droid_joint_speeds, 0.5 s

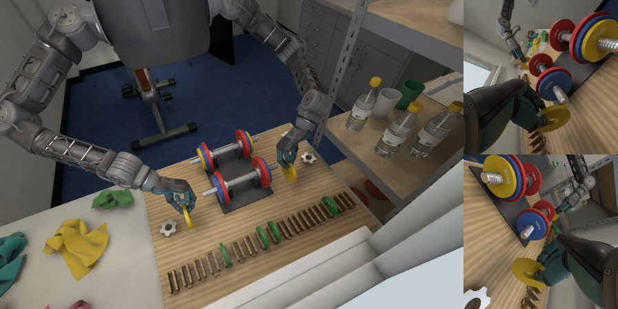R joints 55 48 -82 103 70 -31 -53, 524 -93 139, 50 4 -87, -8 100 0, 6, tips 16 36 125, 23 57 126, 8 57 126, -10 42 56. L joints 3 50 -12 105 80 -63 -80, 482 298 140, 34 2 -94, -8 100 -1, 6, tips 15 -37 124, 24 -57 126, 6 -58 125, -10 -42 56. Torso joints 487. Base. Camera 888 -11 788, -62 16 -77, 32 94 -7

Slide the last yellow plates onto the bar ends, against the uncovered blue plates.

[-0.25, -0.05, 0.04, 0.28, -0.69, -0.10, 0.57, 1.00, 0.000, 0.000, 0.000, 0.000, 0.000, 0.000, 0.000, 0.000, 0.000, 0.000, 0.000, 0.000, -0.34, 0.10, 0.14, 0.20, 0.01, 0.15, 0.01, 1.00, 0.000, 0.000, 0.000, 0.000, 0.000, 0.000, 0.000, 0.000, 0.000, 0.000, 0.000, 0.000, 0.000, 0.000, 0.000, 0.000]
